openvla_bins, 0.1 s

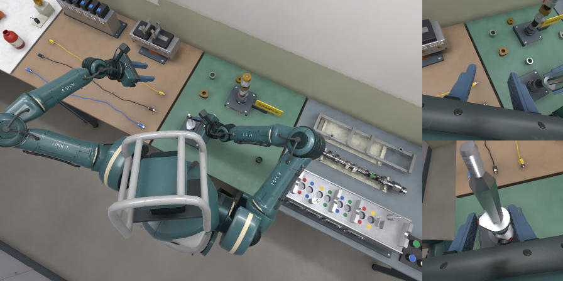R -86 -66 1085, -70 -18 69, 45 -86 24, 49. L -241 -259 981, 61 -14 78, 48 84 -23, 51. Base. Camera 1162, 0 -27 -96

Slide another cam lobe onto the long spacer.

128 129 130 128 128 128 100 128 128 128 128 128 128 117 128 128 128
